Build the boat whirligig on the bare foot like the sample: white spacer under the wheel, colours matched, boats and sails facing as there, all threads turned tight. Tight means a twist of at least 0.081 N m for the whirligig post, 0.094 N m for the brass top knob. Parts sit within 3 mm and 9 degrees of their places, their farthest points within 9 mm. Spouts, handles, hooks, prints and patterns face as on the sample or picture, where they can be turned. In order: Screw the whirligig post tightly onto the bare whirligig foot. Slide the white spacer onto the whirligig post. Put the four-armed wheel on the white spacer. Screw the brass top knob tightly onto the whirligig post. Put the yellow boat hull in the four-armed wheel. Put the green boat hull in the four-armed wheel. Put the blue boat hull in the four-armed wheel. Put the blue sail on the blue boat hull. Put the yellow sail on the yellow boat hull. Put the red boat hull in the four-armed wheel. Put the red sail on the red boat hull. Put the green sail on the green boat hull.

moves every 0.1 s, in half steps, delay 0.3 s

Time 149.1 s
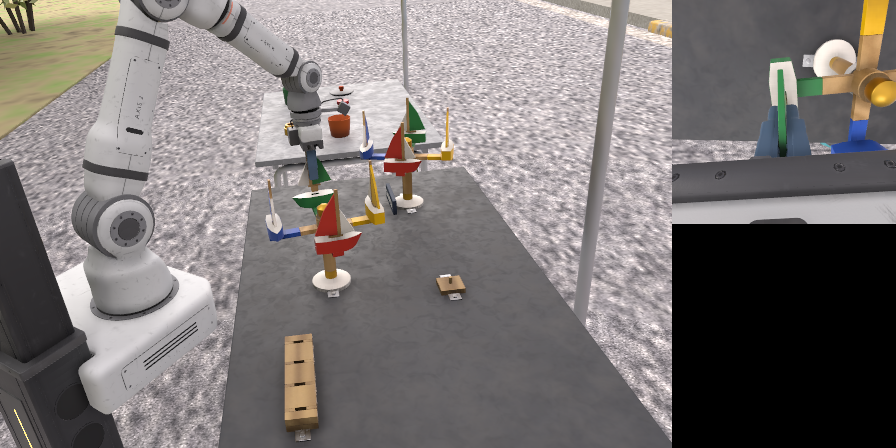C527 R478629564501600497521497402005e422517513

R500514500
R500516500
hold
hold
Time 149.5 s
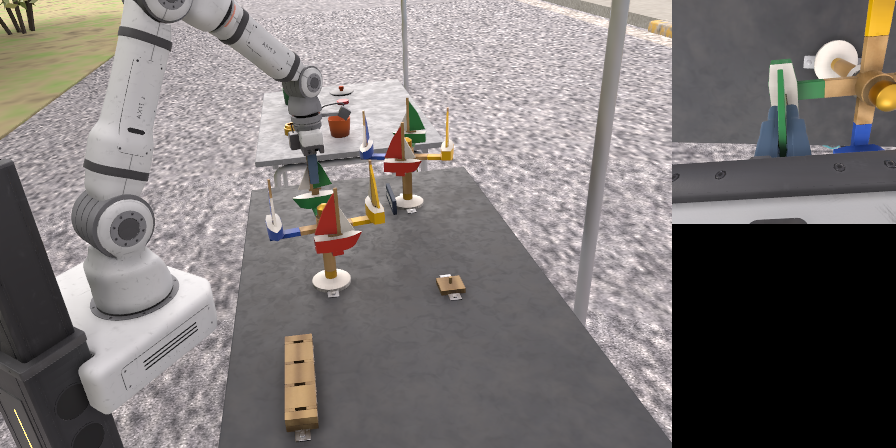C527 R478631564502600497521497402005e423517514

hold
R500518500498500500500
R500528500496500500500
R500530500
R500528500
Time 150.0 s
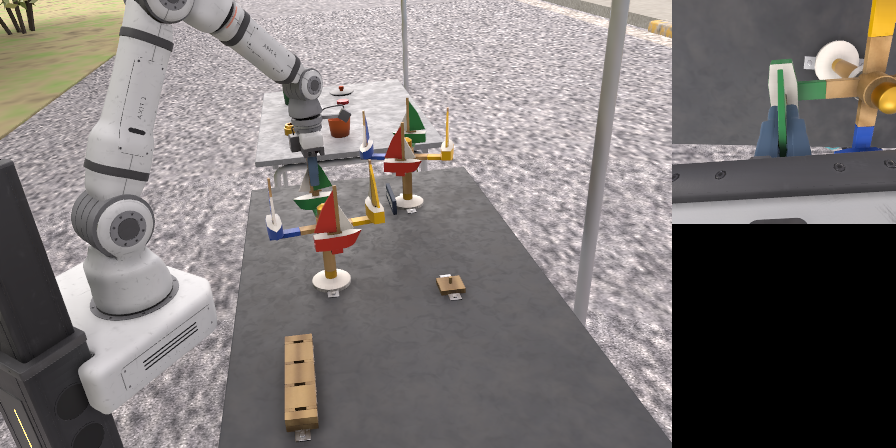C527 R478633564502600497521497402005e423518514

R500524500
R500526500
R500526500
hold
